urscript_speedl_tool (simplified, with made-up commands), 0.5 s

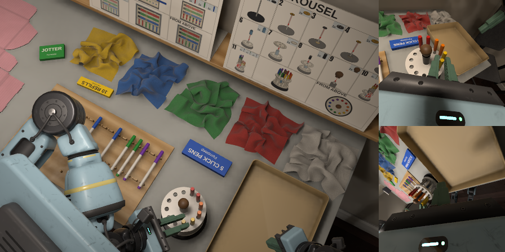R 201 993 141, -39 86 34, 44 50 -75, 0. L -19 996 192, 79 50 37, 43 -1 -90, 14. Base. Camera 1163, 0 91 42, 100 0 0

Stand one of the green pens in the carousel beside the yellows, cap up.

right: speedl(in_tool([0.000, 0.000, 0.000, 0.00, 0.00, 0.00]), a=5)
right: rq_move(254)
left: speedl(in_tool([0.030, -0.026, -0.028, 0.04, -0.12, -0.03]), a=5)
left: rq_move(223)
set_base([0.000, 0.000, 0.000])
